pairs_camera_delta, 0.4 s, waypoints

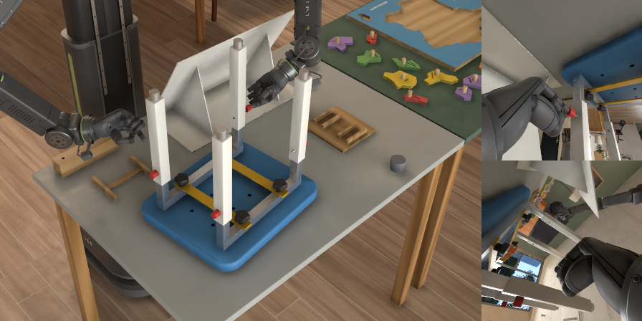R -231 -52 1609, 77 45 -46, 62 -68 38, 0, tips 18 37 67, 15 40 105, 5 37 63, -8 34 56, -18 33 50. L 31 -143 1761, -66 50 -56, 38 -42 -82, 0, tips 18 -37 68, 15 -40 105, 5 -36 62, -8 -34 55, -19 -33 50. Base. Camera 1203, 1 -75 -66

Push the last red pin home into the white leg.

R: position x=+1 y=-1 z=+0 rotation rx=+0.0 ry=-0.1 rz=+0.1 thumb thumb_x=-1 thumb_y=+0 thumb_z=+1 index index_x=+0 index_y=+0 index_z=+0 middle middle_x=+0 middle_y=+0 middle_z=+0 ring ring_x=+0 ring_y=+0 ring_z=+0 little little_x=+1 little_y=+0 little_z=+0 | L: position x=-9 y=+7 z=-9 thumb thumb_x=+0 thumb_y=+0 thumb_z=+0 index index_x=+0 index_y=+0 index_z=+0 middle middle_x=+0 middle_y=+0 middle_z=+1 ring ring_x=+0 ring_y=+0 ring_z=+0 little little_x=+0 little_y=+0 little_z=+0 | base forward=+0 left=+0 turn_left=+0.0
